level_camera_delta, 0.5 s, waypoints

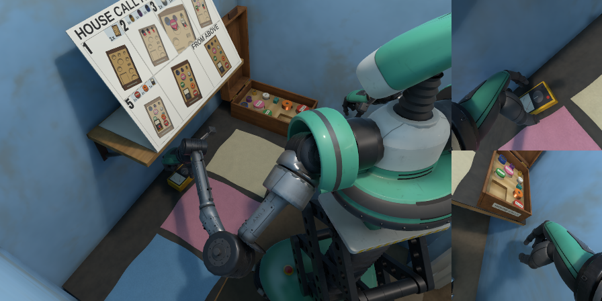R 458 792 850, 12 99 8, -56 0 83, 11, tips 15 28 125, 15 66 126, 6 43 74, -10 40 66, -21 39 60. L -180 850 648, 2 100 -2, 80 -3 -60, 80, tips 15 0 124, 24 -94 125, 6 -96 125, -10 -40 66, -22 -39 60. Base. Camera 912, -2 76 65, 100 3 0

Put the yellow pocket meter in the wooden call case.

R500500500500500500501t500500500i500499500m500500499r500500499l500500500 L499529501499499501490t500496500i500505500m500505500r500500500l500500500 B500500500
